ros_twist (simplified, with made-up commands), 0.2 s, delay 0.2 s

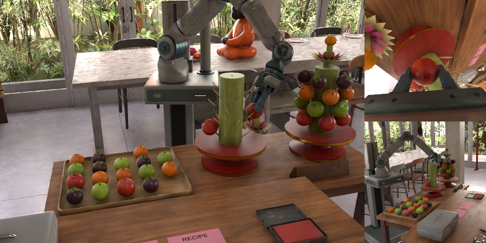R 517 333 175, 43 -45 -79, 90 21 37, 52. Base. Camera 1686 184 590, -93 -8 -37, -8 100 -2

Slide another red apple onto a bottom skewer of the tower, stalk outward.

twist: {linear: {x: 0.035, y: -0.043, z: -0.055}, angular: {x: 0.00, y: 0.00, z: 0.00}}
gripper: {position: 0.048}
cmd_vel: {linear: {x: 0.000, y: 0.000}, angular: {z: 0.00}}
